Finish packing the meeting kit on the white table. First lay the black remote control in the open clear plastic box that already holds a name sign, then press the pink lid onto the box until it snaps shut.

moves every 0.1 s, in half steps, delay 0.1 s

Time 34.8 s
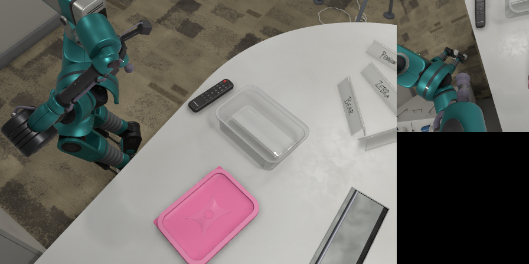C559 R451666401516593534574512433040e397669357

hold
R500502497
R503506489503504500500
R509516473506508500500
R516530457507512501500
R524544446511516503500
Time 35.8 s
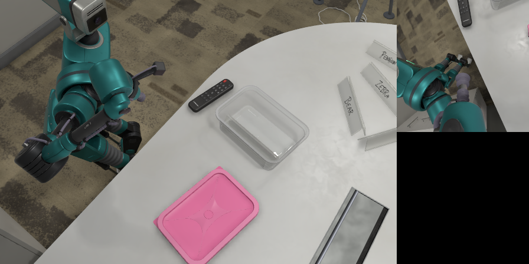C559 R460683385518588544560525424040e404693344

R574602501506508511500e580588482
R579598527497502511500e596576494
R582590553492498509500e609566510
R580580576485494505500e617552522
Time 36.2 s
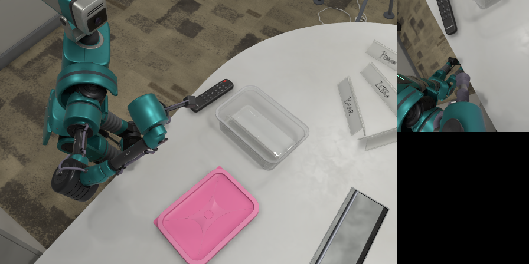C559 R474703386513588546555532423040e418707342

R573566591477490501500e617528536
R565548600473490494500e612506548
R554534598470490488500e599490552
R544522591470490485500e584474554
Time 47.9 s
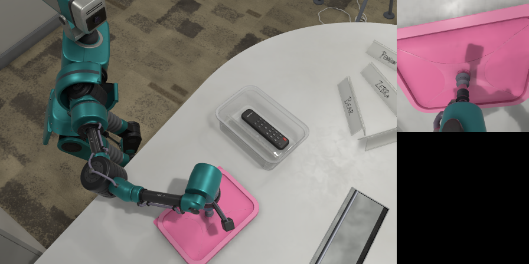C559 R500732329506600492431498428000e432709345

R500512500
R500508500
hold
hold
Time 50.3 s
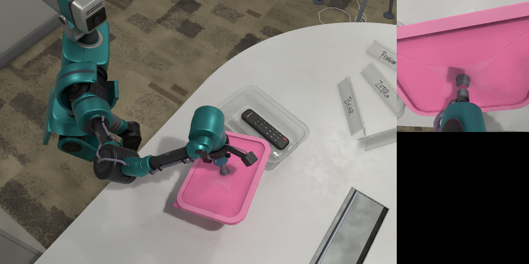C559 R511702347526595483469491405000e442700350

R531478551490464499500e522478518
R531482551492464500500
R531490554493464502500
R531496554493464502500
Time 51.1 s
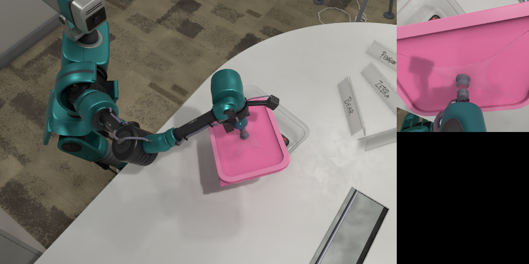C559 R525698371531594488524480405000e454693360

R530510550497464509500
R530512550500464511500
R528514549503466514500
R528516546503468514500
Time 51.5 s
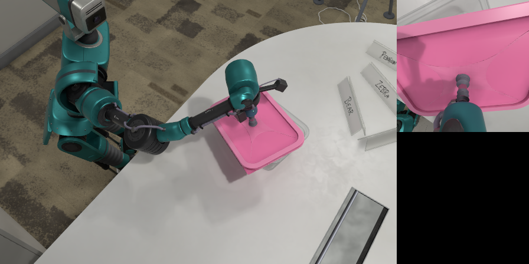C559 R532700382525597495551482416000e461692367

R525518543505468515500
R521518536506472514500
R515514528506480511500
R509510517504488507500
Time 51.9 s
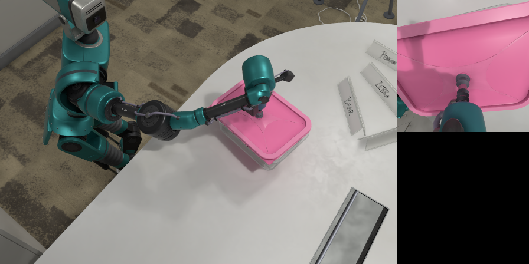C559 R537704391514599503570492429000e468691377

R504504507502494504500
R501500501
hold
hold
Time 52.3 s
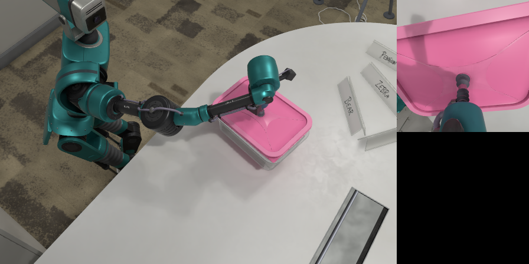C559 R538705392511599505573495432000e471691381

R500518500
R501536499
R500532497
R500520500503500500500
R506508500
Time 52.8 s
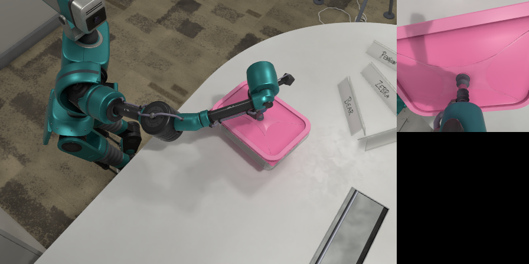C559 R538710392511599504573495432000e470694378

R513504498
R514500500
R511500500
R507504498499500504500
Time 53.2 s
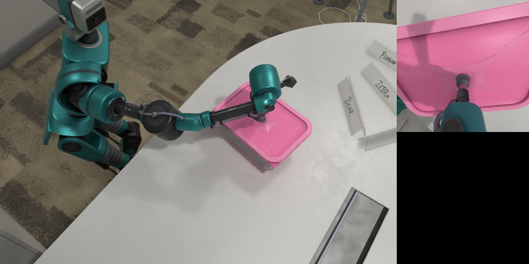C559 R540712392511599506573496432000e471694380

R504508501499500507500
R503510503497500509500
R500510500497500509500
R500512500
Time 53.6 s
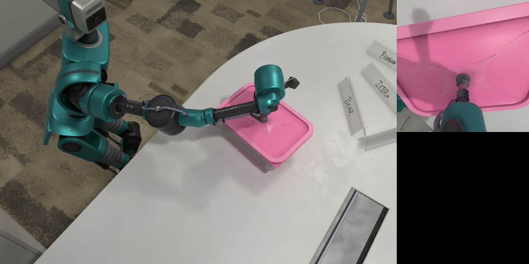C559 R541713392506600504573498432000e473693384

R500518500
R500522500
R500532500
R501536499
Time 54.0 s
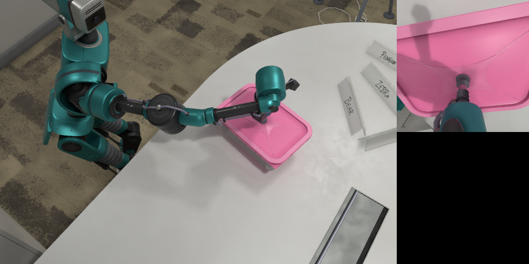C559 R541715392505600504573499432000e473694384

R501534499
R501532499
hold
hold
R501516499
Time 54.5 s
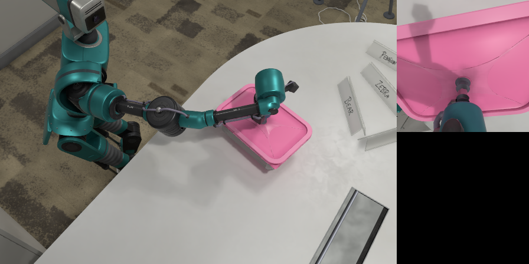C559 R541717392505600504573499432000e473695383

R501504499
R501496499
R501488499
R500488500
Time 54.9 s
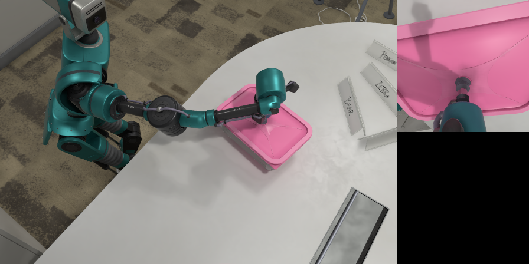C559 R541716392504600504573500432000e474695384

hold
hold
hold
hold
R500504500
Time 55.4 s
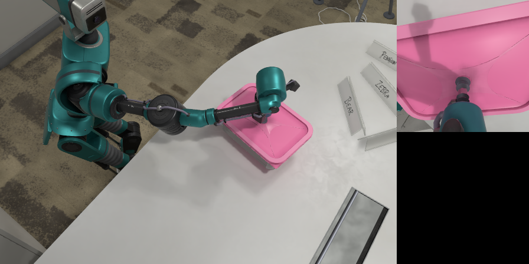C559 R541715392504600504573499432000e474694384

R500510500501500501530
R500508500
hold
hold
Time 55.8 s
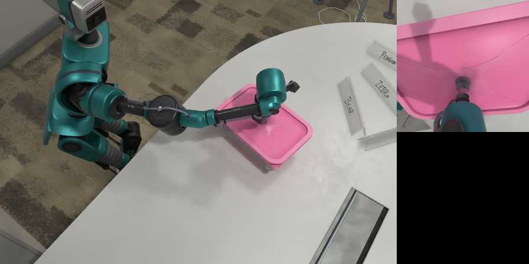C559 R541716392504600505573500432040e474695384

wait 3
R500504500
R500502500
R500494500
R500486500499500499500
R496470502496500493500
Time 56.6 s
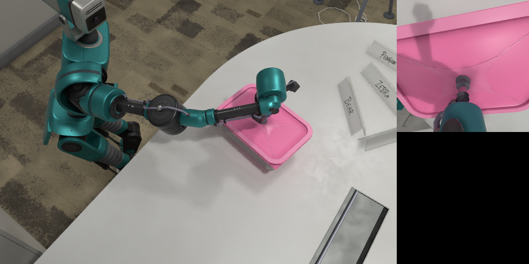C559 R541715392504600505573500432040e474694385

R492452500495500487500
R484438502494502480500
R482432505491500472500
R480438503489500471500
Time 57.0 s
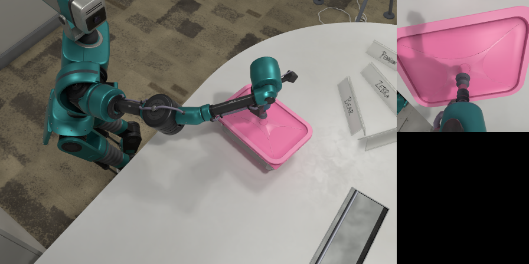C559 R539706392513599501572491431040e471691381

R482448502492502473500
R487464502494502480500
R493478502495500487500
R497490503
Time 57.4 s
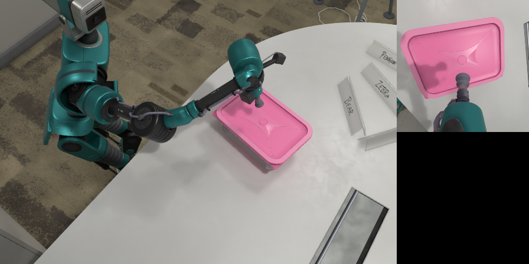C559 R535694393533594494568472432040e465688374

R499496501500500497500
R500500500
hold
hold
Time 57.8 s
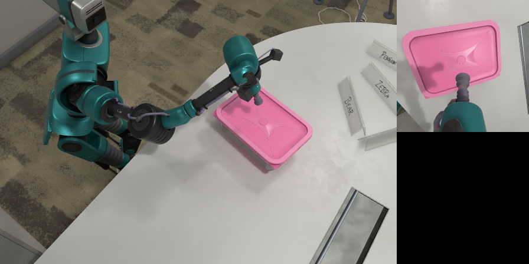C559 R535693393536593494567469433040e464688373

hold
hold
hold
hold
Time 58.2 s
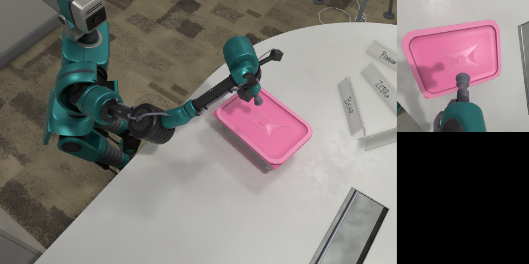C559 R535693393536593494567469433040e464688373

hold
hold
hold
hold
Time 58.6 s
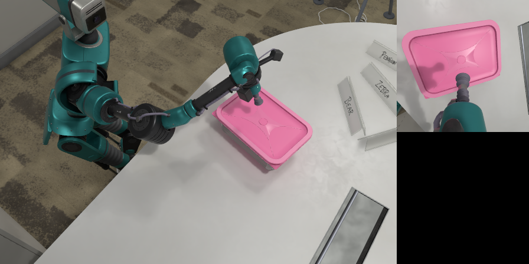C559 R535693393536593494567470433040e464688373

done
